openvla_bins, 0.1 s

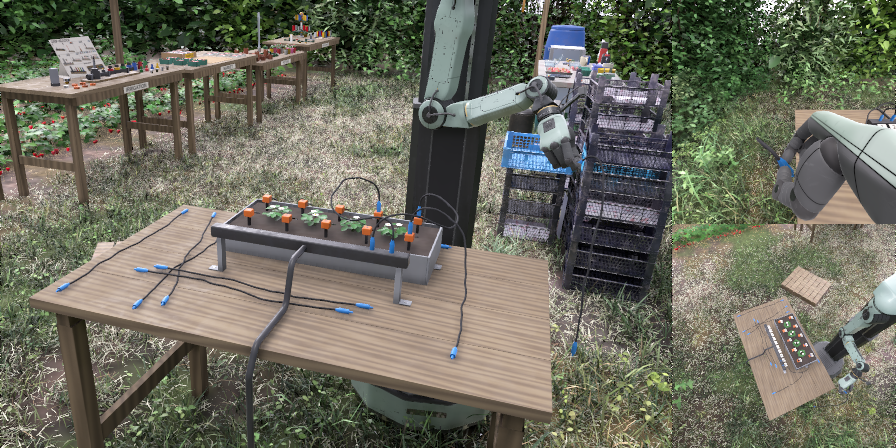R 655 -147 1584, 50 86 6, -51 35 -79, 0, tips 22 43 128, 25 66 131, 8 54 76, -14 52 67. Base. Camera 1507, 3 -93 -38

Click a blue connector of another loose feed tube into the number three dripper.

128 116 122 127 115 118 0 128 128 128 128 128 128 128 128 128 128 128 128 128 128 128
